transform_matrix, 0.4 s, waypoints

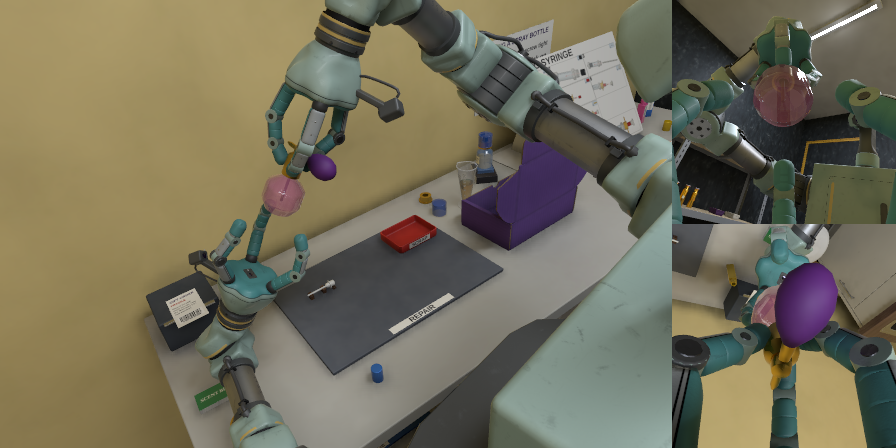R 489 -11 407, 28 42 -87, 6 89 45, 18, tips 0 -19 146, 14 8 146, -13 8 146. L 519 33 315, -28 -42 87, -1 90 43, 79, tips 0 48 146, 41 -24 146, -41 -24 146. Base. Camera 20 278 668, 67 -48 -56, -65 -75 -14
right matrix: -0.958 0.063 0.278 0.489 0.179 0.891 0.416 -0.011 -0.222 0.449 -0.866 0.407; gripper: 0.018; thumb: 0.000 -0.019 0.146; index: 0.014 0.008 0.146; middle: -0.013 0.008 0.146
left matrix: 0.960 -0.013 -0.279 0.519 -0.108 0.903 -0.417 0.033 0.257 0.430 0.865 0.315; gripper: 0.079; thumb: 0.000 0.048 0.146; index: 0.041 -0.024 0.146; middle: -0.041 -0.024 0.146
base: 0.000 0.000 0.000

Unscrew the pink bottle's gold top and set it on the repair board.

right matrix: -0.958 0.063 0.278 0.489 0.180 0.891 0.417 -0.011 -0.222 0.450 -0.865 0.408; gripper: 0.003; thumb: 0.000 -0.002 0.138; index: -0.007 -0.005 0.132; middle: 0.007 -0.004 0.133
left matrix: 0.962 -0.011 -0.273 0.512 -0.105 0.908 -0.407 0.024 0.252 0.420 0.872 0.330; gripper: 0.069; thumb: 0.000 0.043 0.146; index: 0.037 -0.022 0.146; middle: -0.037 -0.022 0.146
